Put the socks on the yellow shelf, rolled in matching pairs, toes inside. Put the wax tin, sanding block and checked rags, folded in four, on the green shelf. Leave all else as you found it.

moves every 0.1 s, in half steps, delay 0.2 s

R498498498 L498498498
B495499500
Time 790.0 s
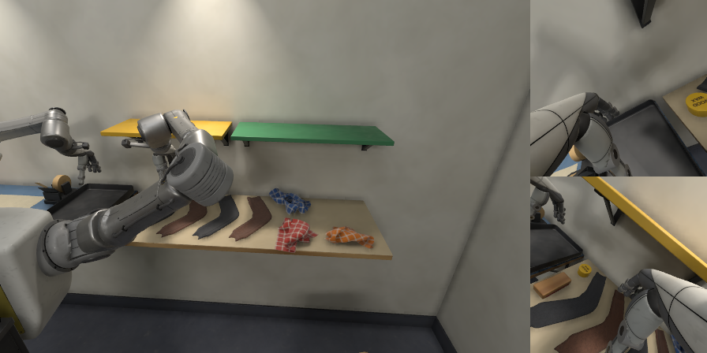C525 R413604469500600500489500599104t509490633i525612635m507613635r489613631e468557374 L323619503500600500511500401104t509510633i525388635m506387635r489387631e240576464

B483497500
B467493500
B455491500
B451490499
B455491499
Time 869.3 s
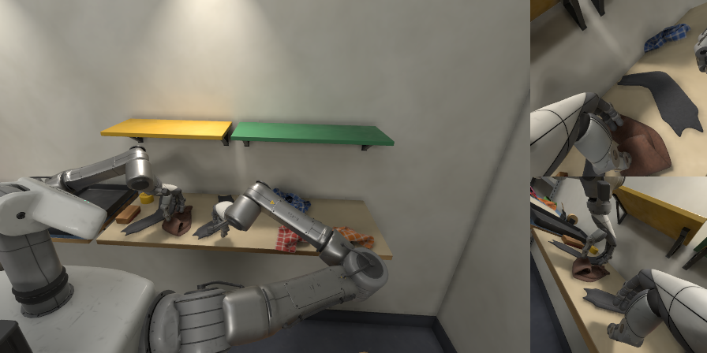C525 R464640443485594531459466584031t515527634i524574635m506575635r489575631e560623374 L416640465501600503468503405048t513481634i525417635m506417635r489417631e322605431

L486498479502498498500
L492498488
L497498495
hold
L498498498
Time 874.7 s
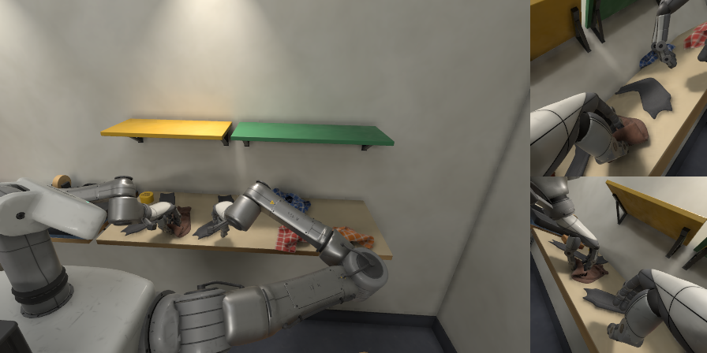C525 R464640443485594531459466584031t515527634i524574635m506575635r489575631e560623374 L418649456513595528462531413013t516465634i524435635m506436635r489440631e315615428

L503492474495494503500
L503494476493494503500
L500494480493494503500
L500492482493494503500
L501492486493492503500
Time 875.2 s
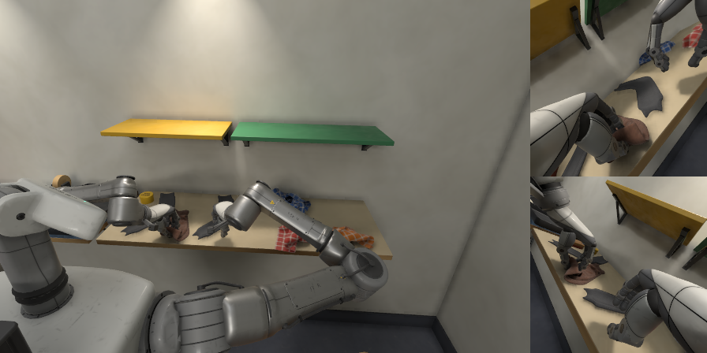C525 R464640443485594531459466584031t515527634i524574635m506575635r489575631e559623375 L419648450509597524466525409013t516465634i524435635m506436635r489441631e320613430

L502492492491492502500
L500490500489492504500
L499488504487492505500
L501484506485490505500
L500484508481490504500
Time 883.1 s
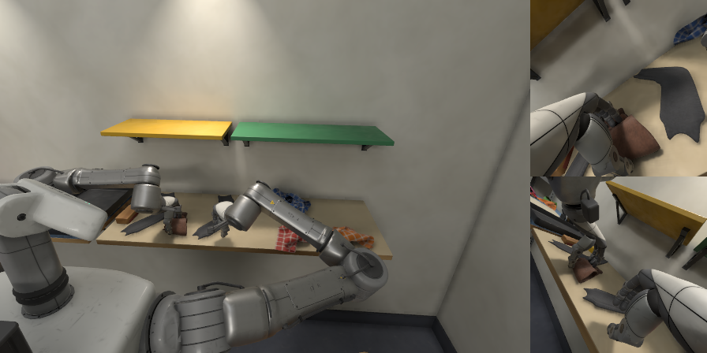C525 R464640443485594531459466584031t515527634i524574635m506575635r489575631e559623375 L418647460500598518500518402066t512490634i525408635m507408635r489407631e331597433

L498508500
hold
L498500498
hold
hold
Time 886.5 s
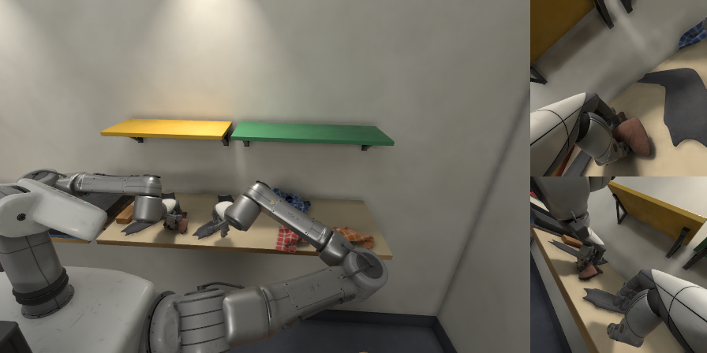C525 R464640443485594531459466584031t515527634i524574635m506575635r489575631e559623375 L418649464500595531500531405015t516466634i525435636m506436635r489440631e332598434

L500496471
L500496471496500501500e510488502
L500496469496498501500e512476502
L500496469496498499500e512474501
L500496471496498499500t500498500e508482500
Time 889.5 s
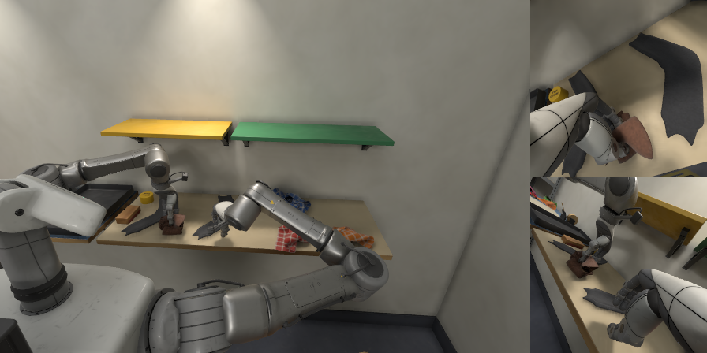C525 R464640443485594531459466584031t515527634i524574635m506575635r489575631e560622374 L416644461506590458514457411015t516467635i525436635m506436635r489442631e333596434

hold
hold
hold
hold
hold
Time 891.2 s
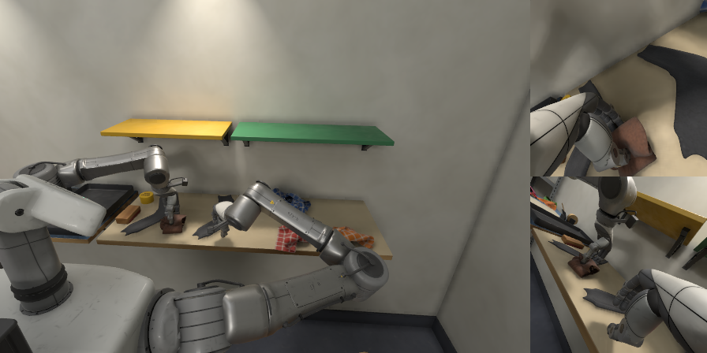C525 R464640443485594531459466584031t515527634i524574635m506575635r489575631e560622374 L415645468503598480515480403036t514476634i525423636m506424635r488423631e332592433

L496500509514500501500t500499500
L496498509514500501500
L498498510512500502500
L499500506508500502500
hold
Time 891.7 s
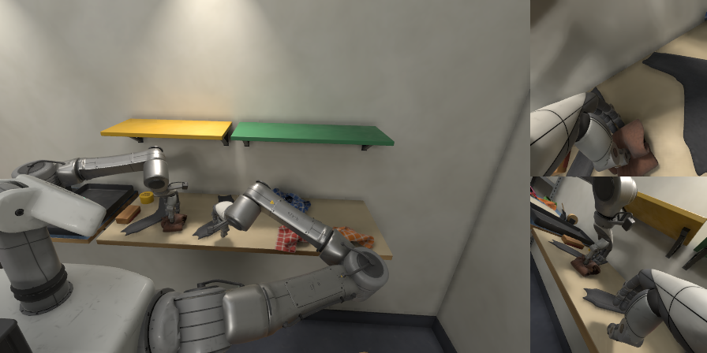C525 R464640443485594531459466584031t515527634i524574635m506575635r489575631e560622374 L415646471501600492515492402036t514476634i525423636m506424635r488423631e332591433

hold
Lt500499500
hold
L498496498t500500499i500499500m500498500r500499500
L498490498504500501500t499505500i500495500m500495500r500495500
L496482497508500502500t499509500i500492500m500492500r500492500
L497476495510500500500t498510500i500492500m500493500r500492500
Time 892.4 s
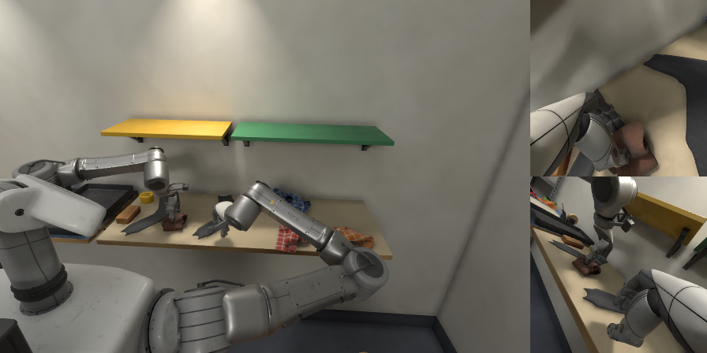C525 R464640443485594531459466584031t515527634i524574635m506575635r489575631e560622374 L415645472501600494515494401038t514476634i525422636m506422635r488421631e332590433

L499472494512500501500t499505500m500495500
L499472494514500503500r500498500
L500476492514500503500
L498482489512500502500
L499488485510500500500
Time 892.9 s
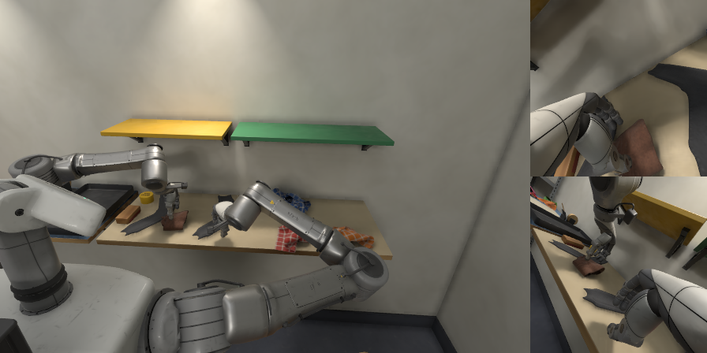C525 R464640443485594531459466584031t515527634i524574635m506575635r489575631e560622374 L415639471499600505515505401054t513485634i525414636m506414635r488414631e333585432

L500490480510500500500
L502492472510500502500
L505494466508500502500
L505494468506500501500
L501496474506500501500
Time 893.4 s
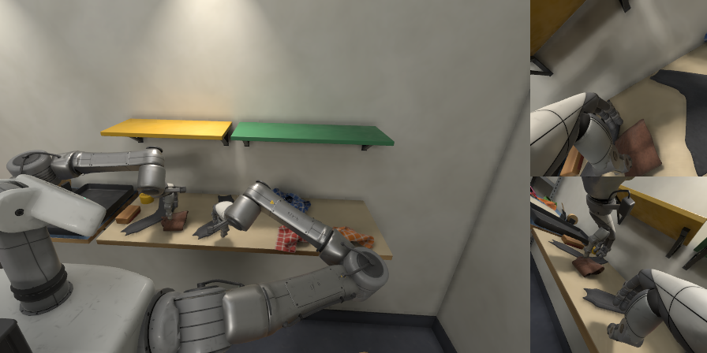C525 R464640443485594531459466584031t515527634i524574635m506575635r489575631e560622374 L416637466498599514515514402054t513484634i525414636m506414635r488414631e333583431

L501496478
L499498485502500500500
hold
hold
hold
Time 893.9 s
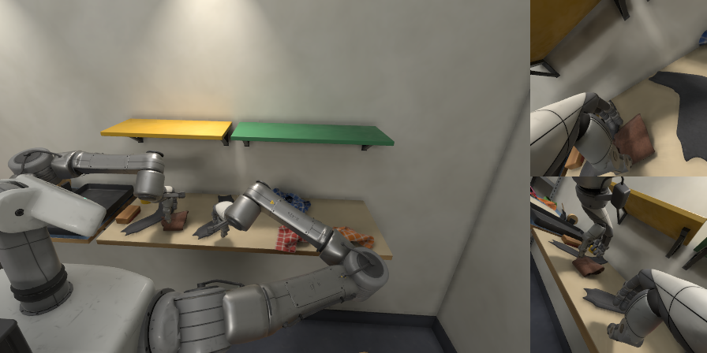C525 R464640443485594531459466584031t515527634i524574635m506575635r489575631e560622374 L416636461498598517515518403054t513484634i525414636m506414635r488414631e335581431

L494502507496500499500t500499500i500501500m500501500r500501500
L492504517494500499500
L489508524490500498500
L486510526490500498500
L489512524492500498500
L490512516494500499500
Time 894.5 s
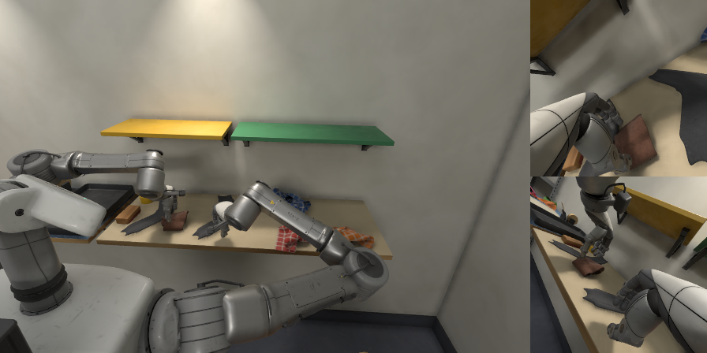C525 R464640443485594531459466584031t515527634i524574635m506575635r489575631e560622374 L415638465498599512515512402052t513484634i525415636m506415635r488414631e332583431

L494514507
L498516502
L498520498
L498524498
L498524498502500500500
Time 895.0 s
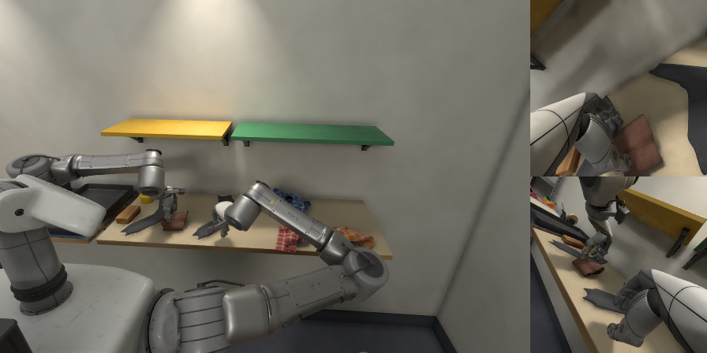C525 R464640443485594531459466584031t515527634i524574635m506575635r489575631e560622374 L414642468499600508515508402052t513484634i525415636m506415635r488414631e331586432

L498520498
L498516498
L498512500
L498506500
hold
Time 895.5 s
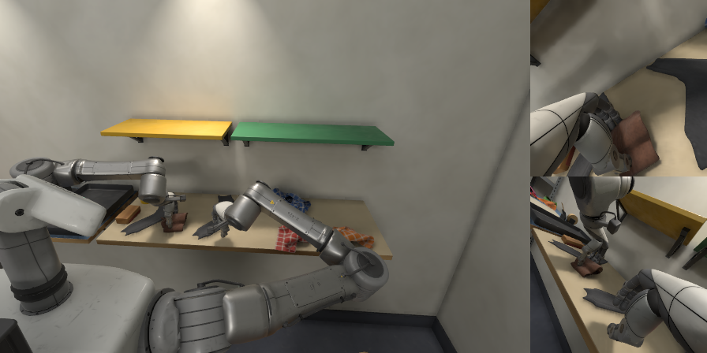C525 R464640443485594531459466584031t515527634i524574635m506575635r489575631e560622374 L414648468498600509515509402052t513484634i525415636m506415635r488414631e332589432

L496500497t500499500
hold
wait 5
L498500500504500501500t501497500i500504500m500504500r500504500
L498500500506500501500t501493500i500508500m500507500r500507500
L498498500506500499500t502490500i500510500m500510500r500510500
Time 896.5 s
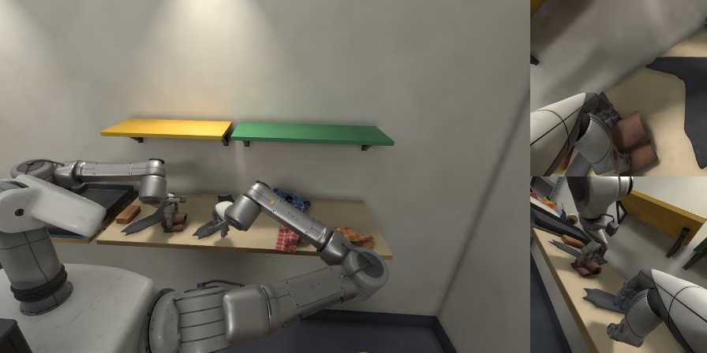C525 R464640443485594531459466584031t515527634i524574635m506575635r489575631e560622374 L414648469498600510515510402051t513483634i525416636m506416635r488415631e332589433

L498498500504500499500t502489500i500511500m500511500r500511500
L498500502504500501500t502490500i500506500m500511500r500511500
L498500502506500501500t501492500i500506500m500505500r500505500
L500498500506500501500t501496500i500505500m500504500r500504500
L498498500506500501500t501496500
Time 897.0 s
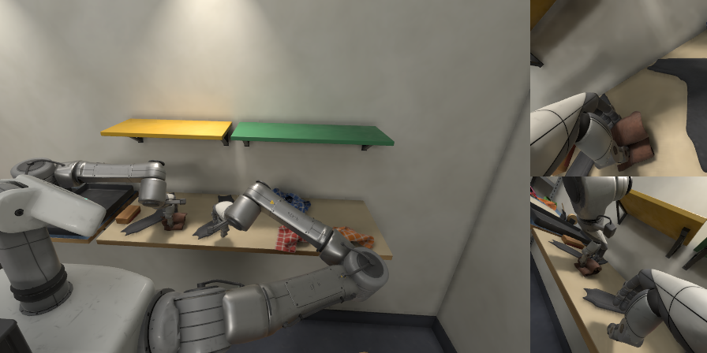C525 R464640443485594531459466584031t515527634i524574635m506575635r489575631e560622374 L413649469498599514515514402025t515470634i525428636m506430636r488430632e332589433

L498500500506500501500t501488497i499508498m500505499r500505500
L498500500t503475492i498514495m500509497r500507500
L498500500504500499500t502476492i498514495m500509497
L498500502506500499500t501485495i499510497m500506498
L498500502506500501500t500490497i499507498m500504498r500502500
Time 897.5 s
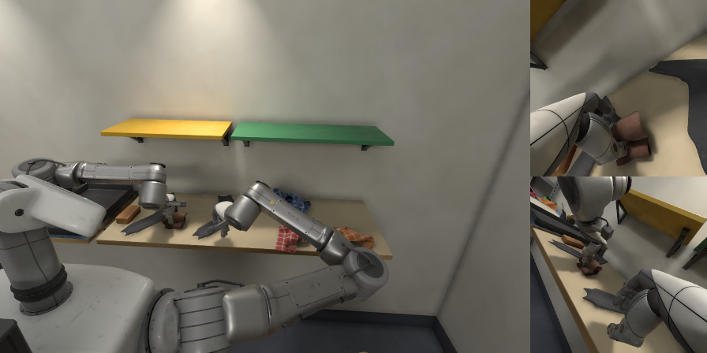C525 R464640443485594531459466584031t515527634i524574635m506575635r489575631e560622374 L413649470497598518515519403013t516463633i525434635m506434635r488437632e333589433

L498500500504500501500t500493498i499505499m500504499
Lt500495499i499504499m500503499r500502500
L498498500502500500500t500497499i500503499
Lt500498499i500503499
L498500498t500498500m500502500
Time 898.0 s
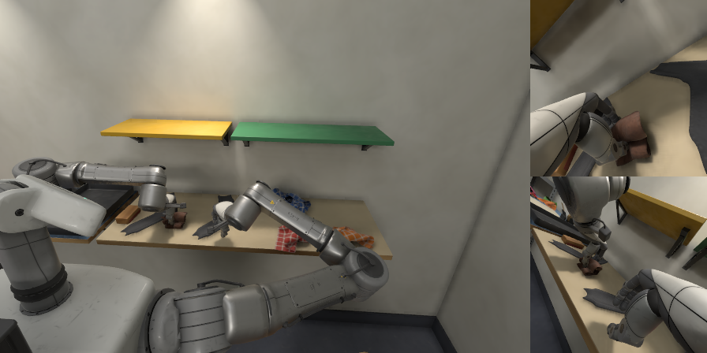C525 R464640443485594531459466584031t515527634i524574635m506575635r489575631e560622374 L413648470497598522515522404015t516465634i525433635m506434635r488439632e333588433

Lt500499500i500502500
L499496494498500500500
L500494490494500499500t500499500
L501492486492500498500r500501499
L499488484490500498500
L499486484488500498500
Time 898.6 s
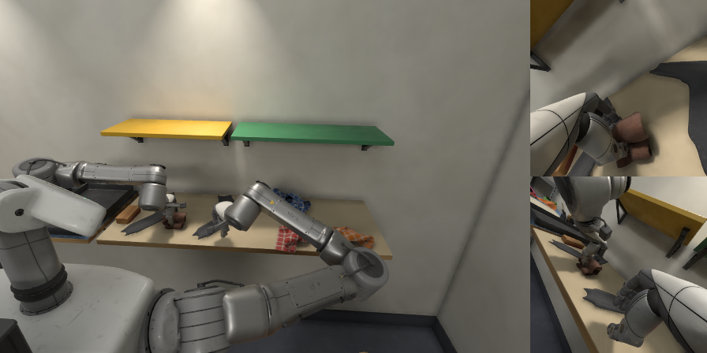C525 R464640443485594531459466584031t515527634i524574635m506575635r489575631e560622374 L414648469497598519515519403017t516467634i525433636m507434636r488439632e333588433

L501486484486500497500r500501500
L501490486486500497500
L499492485486500497500
L499494487482500498500
L498494489480500498500
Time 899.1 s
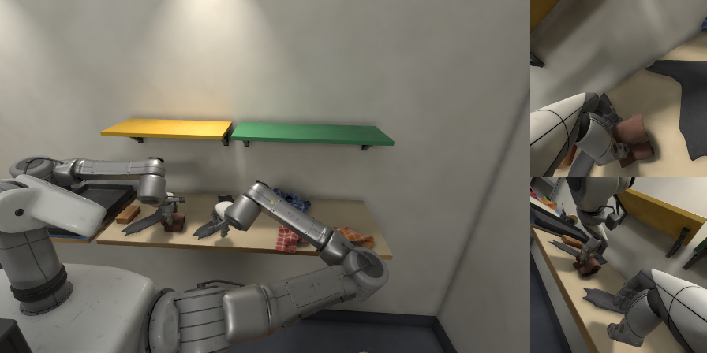C525 R464640443485594531459466584031t515527634i524574635m506575635r489575631e560622374 L414645465499600508515508402018t515468635i525434636m506434636r488440631e332587432

L500496490477500495500
L498496489477500495500
L498496491476500497500
L499496496476500497500
L498498498477500495500
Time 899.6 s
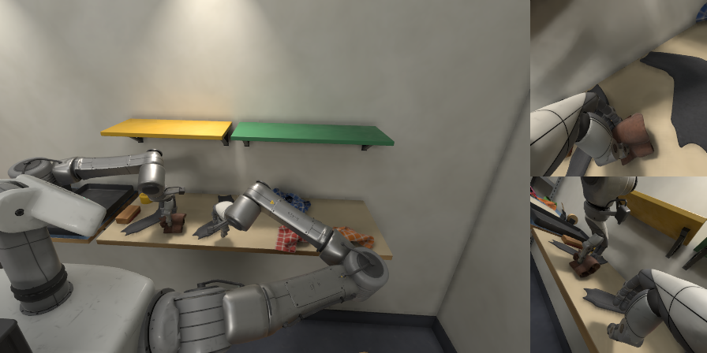C525 R464640443485594531459466584031t515527634i524574635m506575635r489575631e560622374 L415644461502599488515488402017t515468635i525434636m506435636r488440631e331589432

L498500498477500495500
L498504500477500495500
L498506502477500495500
L498506502478500497500
L498506500480500498500
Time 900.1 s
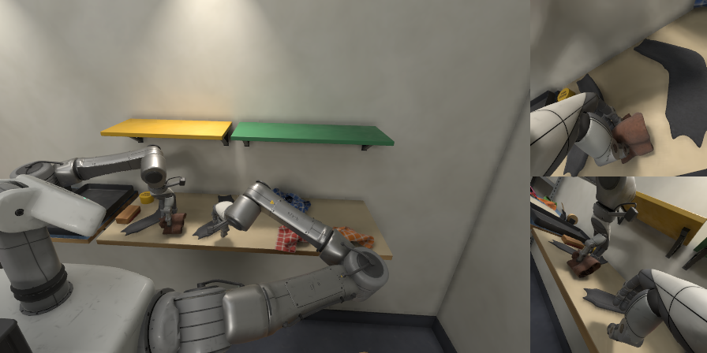C525 R464640443485594531459466584031t515527634i524574635m506575635r489575631e560622374 L415645460505594467515466407017t515468635i525434636m506435636r488440631e331593433

L498506500484500497500
L498504500488500498500
L498500500492500498500
hold
hold
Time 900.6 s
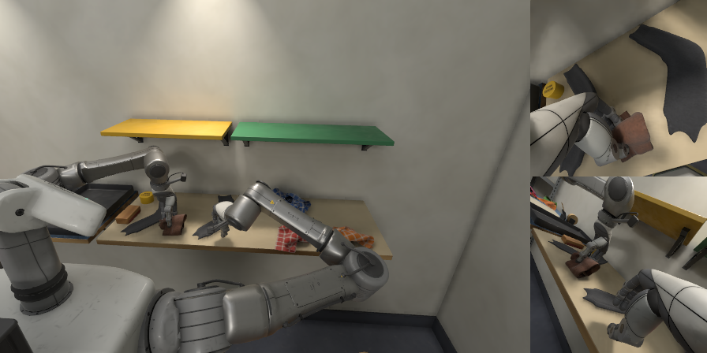C525 R464640443485594531459466584031t515527634i524574635m506575635r489575631e560622374 L415646460507588452514452413017t515468635i525434636m506435636r488440631e332597434

hold
hold
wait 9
L498498500506500501500
L498498502512500501500t500501500i500497500m500497500r500494500
L498496502514500501500t499507500i500491500m500490500r500487500
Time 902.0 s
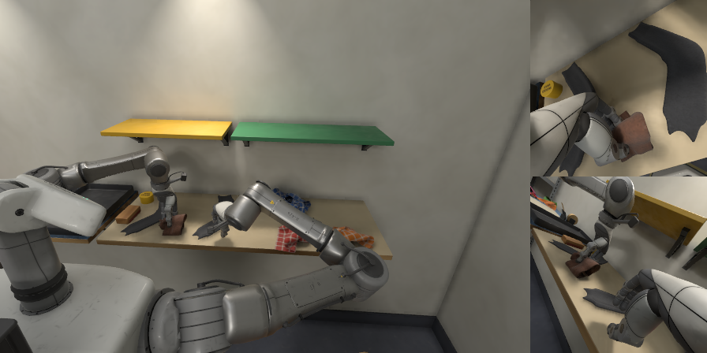C525 R464640443485594531459466584031t515527634i524574635m506575635r489575631e560622374 L415646460507588452514452414017t515468635i525434636m506435636r488440631e332597434

L497494504514500501500t498510500i500487500m500486500r500485500
L497496504514500503500t499509499
L497498504514500503500r500490500
L497496504514500503500r500494500
L497496505516500501500
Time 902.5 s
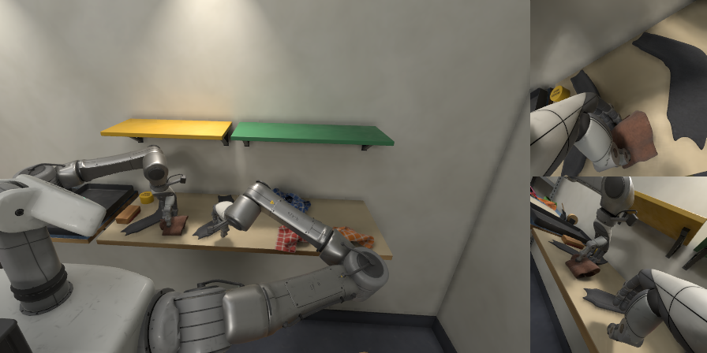C525 R464640443485594531459466584031t515527634i524574635m506575635r489575631e560622374 L415646462505593465514464408041t514478634i525421636m507421636r488424631e331594433

L499496506516500501500
L497496505514500501500
L497496505514500503500
L497498505514500503500
L497496505514500503500
